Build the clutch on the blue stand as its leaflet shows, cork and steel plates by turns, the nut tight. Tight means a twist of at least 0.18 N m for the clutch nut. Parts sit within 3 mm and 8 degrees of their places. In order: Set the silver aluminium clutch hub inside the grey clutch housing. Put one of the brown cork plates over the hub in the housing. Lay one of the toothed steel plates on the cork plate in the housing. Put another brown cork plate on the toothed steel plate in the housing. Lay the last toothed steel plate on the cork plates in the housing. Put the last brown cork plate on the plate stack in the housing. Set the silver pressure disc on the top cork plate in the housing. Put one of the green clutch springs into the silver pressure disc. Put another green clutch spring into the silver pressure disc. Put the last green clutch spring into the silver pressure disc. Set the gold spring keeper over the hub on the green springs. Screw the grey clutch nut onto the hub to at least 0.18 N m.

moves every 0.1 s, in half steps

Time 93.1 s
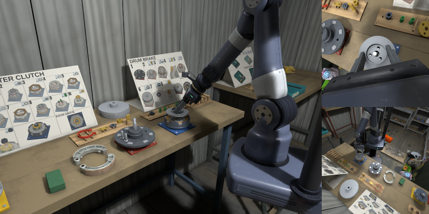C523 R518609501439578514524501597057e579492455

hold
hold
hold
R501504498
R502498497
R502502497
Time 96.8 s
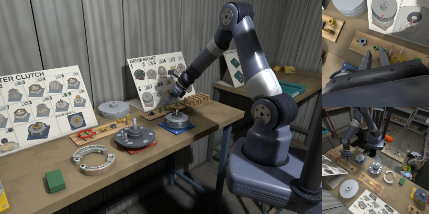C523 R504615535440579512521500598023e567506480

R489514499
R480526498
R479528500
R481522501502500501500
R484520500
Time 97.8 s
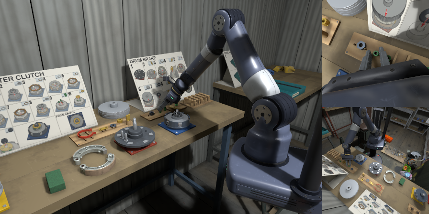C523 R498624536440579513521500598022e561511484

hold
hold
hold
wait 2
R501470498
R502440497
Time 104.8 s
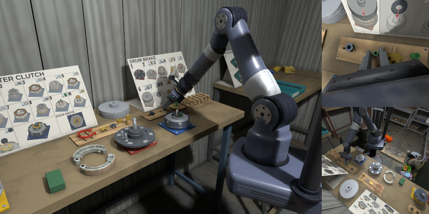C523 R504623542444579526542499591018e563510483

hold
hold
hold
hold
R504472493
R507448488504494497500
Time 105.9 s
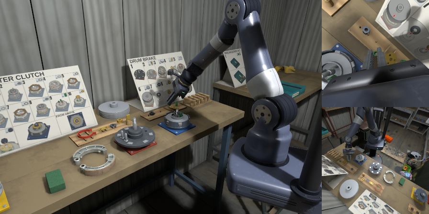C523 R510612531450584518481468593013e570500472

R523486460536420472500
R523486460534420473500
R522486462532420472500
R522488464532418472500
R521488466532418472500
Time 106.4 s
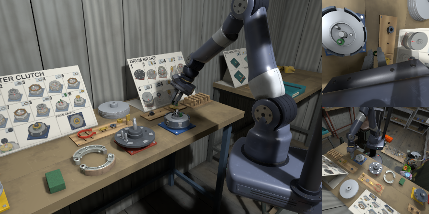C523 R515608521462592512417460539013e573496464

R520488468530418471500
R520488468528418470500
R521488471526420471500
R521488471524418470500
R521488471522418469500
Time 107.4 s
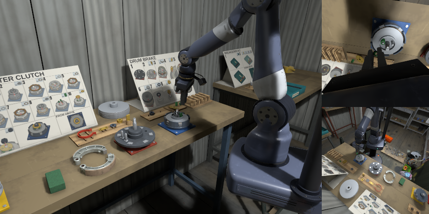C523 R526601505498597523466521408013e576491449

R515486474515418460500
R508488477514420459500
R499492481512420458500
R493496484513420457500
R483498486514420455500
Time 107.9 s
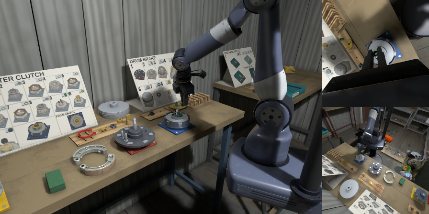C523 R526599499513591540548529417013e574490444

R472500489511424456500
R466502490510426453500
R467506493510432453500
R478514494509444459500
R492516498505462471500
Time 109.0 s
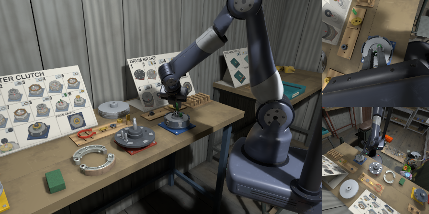C523 R518603497520579559595500469013e561494444

R496532503
R496532503
R499522502
R502510501
hold
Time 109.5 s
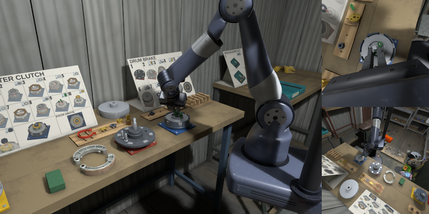C523 R517609497520579558595500469013e556497445

R503500499
hold
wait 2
R500508500
R500516500
R502518501
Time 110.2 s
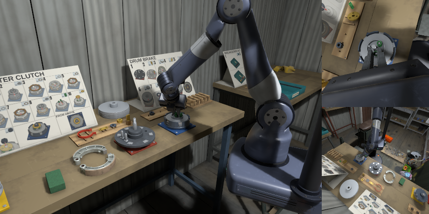C523 R517611497520579558595499469013e555498446

R502518501
hold
hold
hold
hold
R502500501500500500510
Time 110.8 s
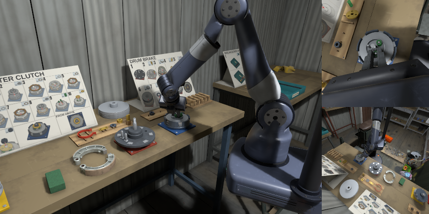C523 R517613497520579558595500469013e553499446

R502500501500500500507
hold
hold
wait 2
R502476501
R502454505500498500503
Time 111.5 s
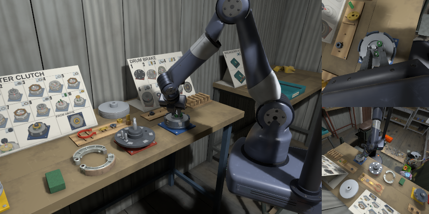C523 R517610498520579559595500469020e554498446

R504462537496492500500
R507482573491484500500
R508500596487478502500
R507510602486472501500
R507516605484468500500
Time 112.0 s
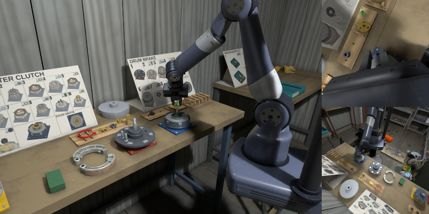C523 R519608519509585553599497488023e561496454

R507518605483466502500
R509518599485466503500
R506516595486468501500
R506514595486470501500
R507514593486472501500
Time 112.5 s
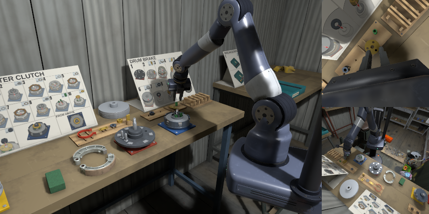C523 R521613546495592540599498517023e563502471

R508514585490478501500
R506512570493484501500
R504506541497490501500
R502500513
hold
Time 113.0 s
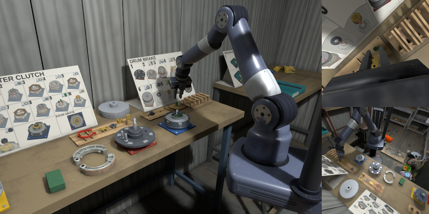C523 R522615559491593535596500527023e564508481

R501498498500500500500
hold
hold
R498514503
R495530509
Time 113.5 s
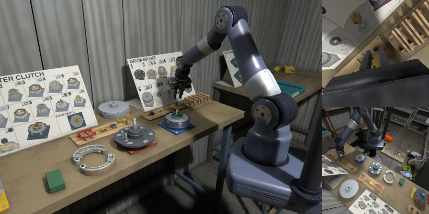C523 R522617559491593534596500527023e563509482

R496534511
R497528510
R498522508
R499518506
R501510503
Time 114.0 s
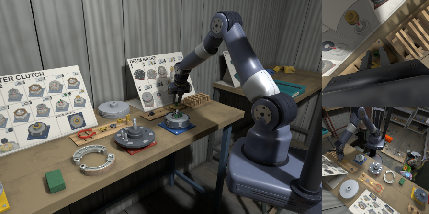C523 R521624562491593534596500527023e561514487

hold
hold
R501498498500500500477
hold
hold
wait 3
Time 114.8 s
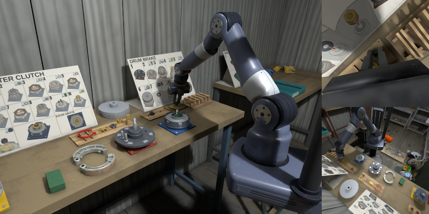C523 R521624562491593534596500527014e561514487

hold
hold
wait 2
R499472493
R498448483
R495444447500492500500
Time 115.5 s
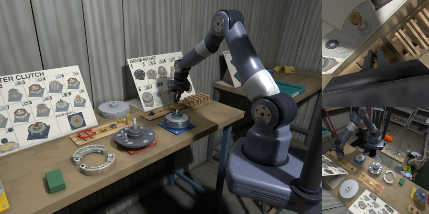C523 R521619560491593535596500527013e562511484

R492454408500484500500
R490458387500480500500
R488462386500478500500
R488466383499476502500
R487466380497476501500
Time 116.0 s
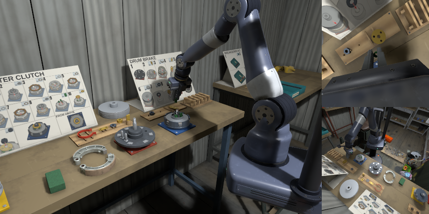C523 R517608532484593533590500545013e568497464

R488466383498476499500
R488468386498478499500
R492484408497482501500
R494502437497488501500
R496508470500494500500
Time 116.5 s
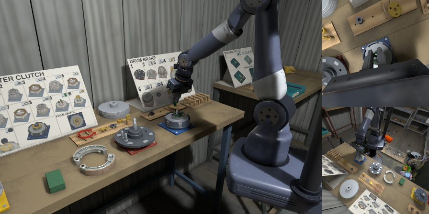C523 R515602506479593529581500559013e575491449

R499504490
R500500500
hold
hold
hold
R502516501497498501500
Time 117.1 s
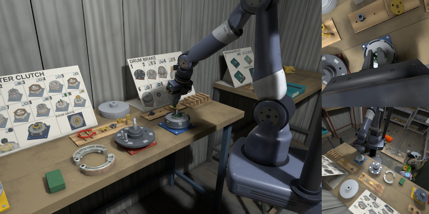C523 R514603505478593529580500560013e575491448

R502532501
R502534501
R500524500
R500510500
hold
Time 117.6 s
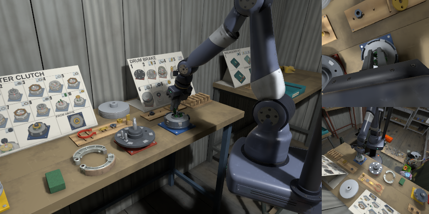C523 R514610505478594528579500561013e571493452

hold
R502508501
R502516501
R500518500
R500516500
R501512498
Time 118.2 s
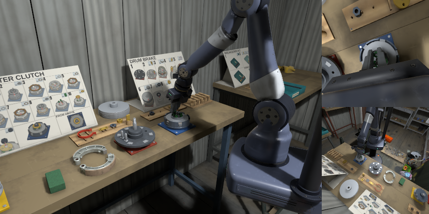C523 R514613505478594528579500561013e569494454

hold
hold
R502498501
R502498501500500500510
R502498501500500500507
hold
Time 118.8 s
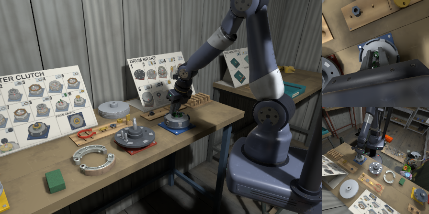C523 R514614505478594528579500561020e569494454

hold
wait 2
R500470500
R501442503500502500540
R500436516503514499540
R500450537501530498540
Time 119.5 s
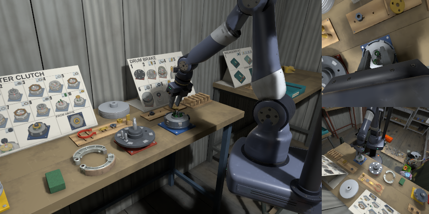C523 R514604507480593530582500557033e573492450

R500480557502554497533
R500510569502574497500
R500524573505588496500
R502526570505592496500
R503526568506594494500
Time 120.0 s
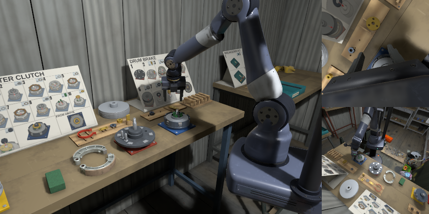C523 R514605524506593536600497492066e562498460

R502524565506594494500
R500526564505592496500
R501524563505584496500
R501524560505570496500
R498522552504556497500
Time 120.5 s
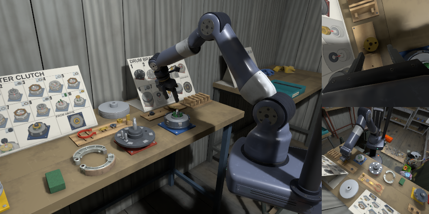C523 R514612542535591523564495423066e547516478

R500512532503534499500
hold
hold
hold
R507518504498504499500
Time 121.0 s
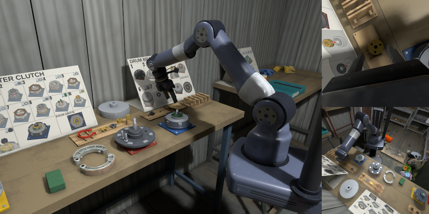C523 R514614546538590518551495414066e545521482

R512538507497512496500
R517544507496514495500
R516538504497510496500
R514530503499506497500
R512524502
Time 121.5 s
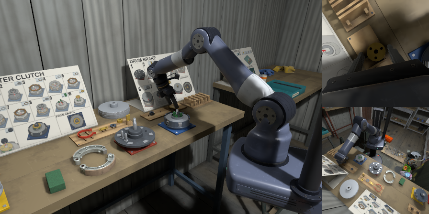C523 R518624548543589512543492410066e542528487

hold
hold
hold
R501500498500500500460
R501500498500500500460
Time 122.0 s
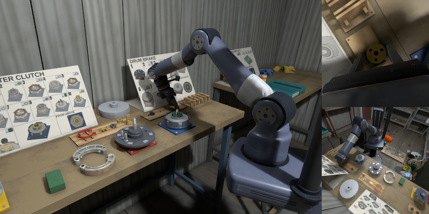C523 R519626548543589512543492410062e542529488

R503500499500500500460
R502498501500500500460
R502498501500500500490
R501498498500500500490
R501498498500500500490
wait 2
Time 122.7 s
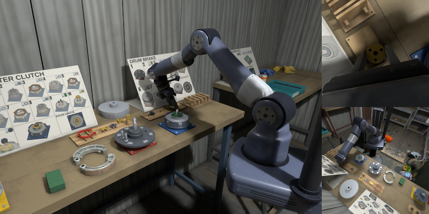C523 R518626548543589512543491410053e542529488

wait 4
R504498497
hold
hold
hold
R502474497
R501450489502498501500
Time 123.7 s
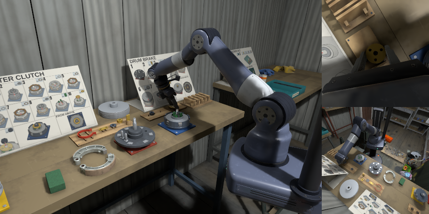C523 R519624548543589512543491410053e543528487

R504444468504486500500
R505452446506472497500
R503456433509460496500
R503462433511456497500
R505462430514452496500
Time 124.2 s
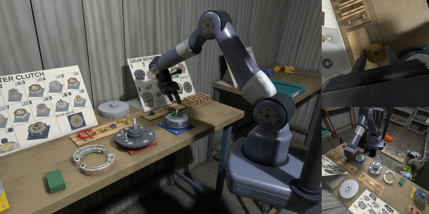C523 R519611534539587530566496425053e548511472

R504462427514448496500
R501462425514444496500
R501462420514442496500
R501472413515442494500
R502488411515444494500
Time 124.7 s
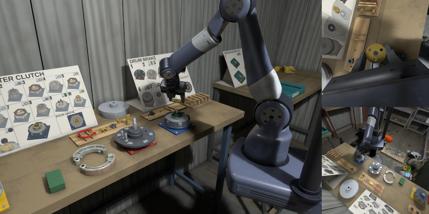C523 R519602513519580557595500468053e561496450

R501508429511454497500
R500522454507468499500
R500518479503486499500
R500506496500496500500
hold
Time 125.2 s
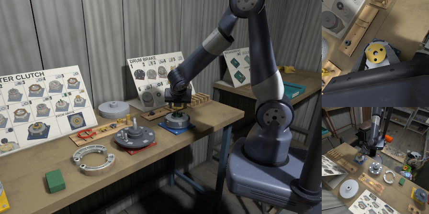C523 R518605501505576565600500493053e564494444

hold
hold
hold
R501500503
hold
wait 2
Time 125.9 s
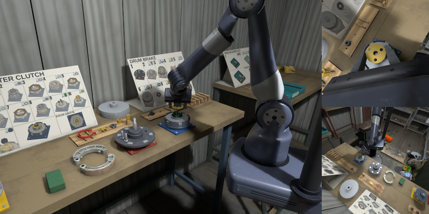C523 R518605502505576565600500493053e564494444

R501506498
R499512497
R499516497
R501516498
R503512499
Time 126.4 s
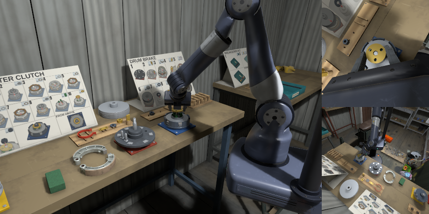C523 R518609501505576565600500493053e561495445

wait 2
R500498500
R500500500
R502512501
R502524501
R502518501
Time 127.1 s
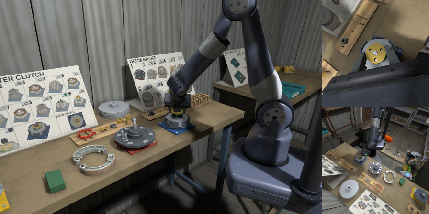C523 R518612501505576565600500493053e558496446

hold
hold
R500502500500500500510
R500502500500500500508
hold
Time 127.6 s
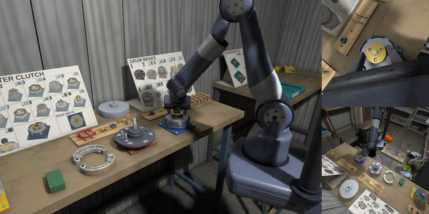C523 R518613501505576565600500493061e557497447

hold
hold
hold
R501472503
R497446505497502501479
R483438514486516508500
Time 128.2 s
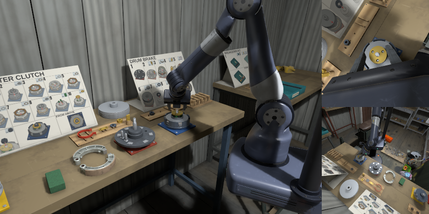C523 R517605502505577564600501491053e562494445

R465452526474532513500
R447490541464542519500
R438528550459548520500
R436544553459550520500
R437544552458550522500
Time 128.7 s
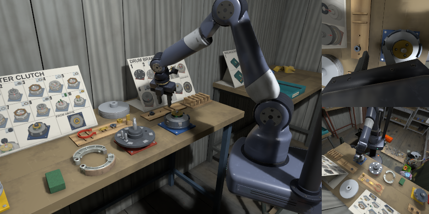C523 R502608514510595530586507449040e555500457

R437542552460548521500
R437540552464544519500
R441536547471536516500
R450530543478528515500
R472516526488516509500
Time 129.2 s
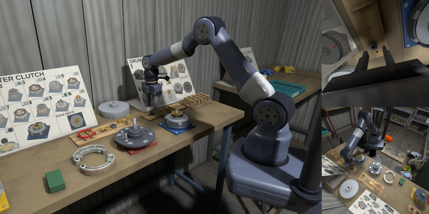C523 R487618527501600500563500422040e543518477

R492504507
hold
hold
hold
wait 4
R504516500500504500500
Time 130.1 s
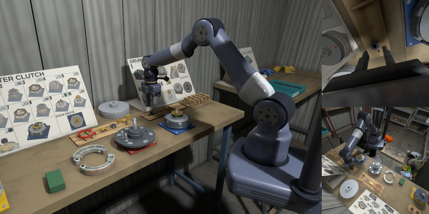C523 R487618527500600500563500422040e543519478

R507534504500506500500
R507540504
R503534502500502500500
R501518498
hold
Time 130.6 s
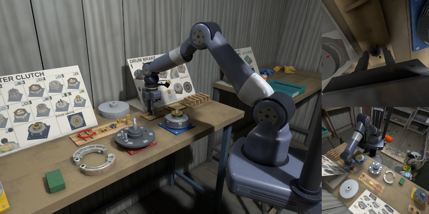C523 R488626528501600500560500420040e541523480

hold
R503498499500500500460
hold
hold
hold
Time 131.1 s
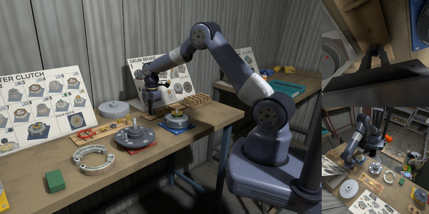C523 R488626528501600500560500420024e541523480

hold
hold
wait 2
R505472496
R513446489499492502500
R536438468499462502500
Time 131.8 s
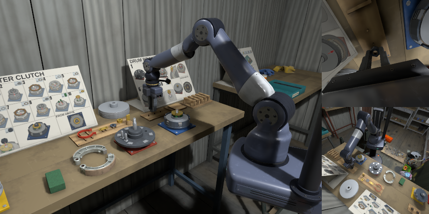C523 R490619526500600500565500424023e543519478

R558448450500430500500
R565456442500414500500
R562462443500408500500
R560466446500408500500
R560466446500406500500
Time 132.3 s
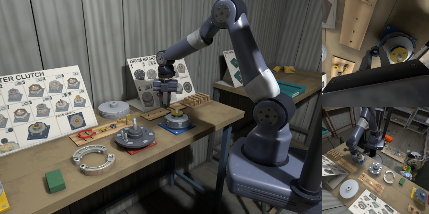C523 R506608511500600501600500495023e557503466

R561466445500408500500
R561468445498412499500
R551484455498426499500
R535502471500448500500
R517506486500472500500
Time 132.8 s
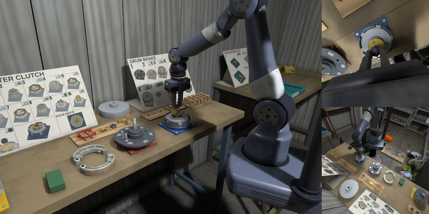C523 R518604500500600501582500557023e568494455

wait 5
R500500500
hold
hold
hold
R503504502
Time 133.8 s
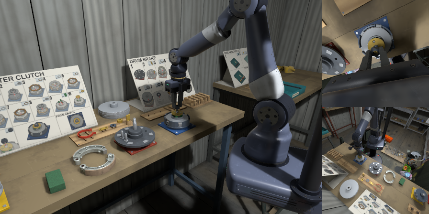C523 R518605500500600500581500558023e568494455

R505510503
R505514503497500501500
R503516499
R503512499500500500500
hold
